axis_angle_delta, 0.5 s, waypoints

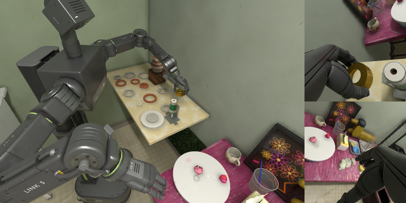R 384 -443 1146, 0 0 -100, 100 0 0, 81, tips 13 -10 103, 18 89 104, 3 90 105, -11 90 102, -24 88 86. L 560 183 983, 1 0 -100, -94 35 0, 48, tips 12 -8 105, 18 -67 106, 3 -68 106, -11 -63 102, -23 -63 92. Base. Camera 411 -611 1574, -3 76 -65, 100 5 2

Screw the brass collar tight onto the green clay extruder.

right position: 0.0 0.0 0.0; rotation: -0.68 -0.73 0.10 0.1
left position: -4.0 -4.6 -1.0; rotation: -0.01 0.01 -1.00 15.7; gripper: 3.2; thumb: 0.3 -3.9 -1.1; index: -0.1 2.2 -0.4; middle: 0.0 1.4 -0.4; ring: 0.1 0.4 -0.1; little: 0.0 0.0 0.0
base: 0.0 0.0 0.0
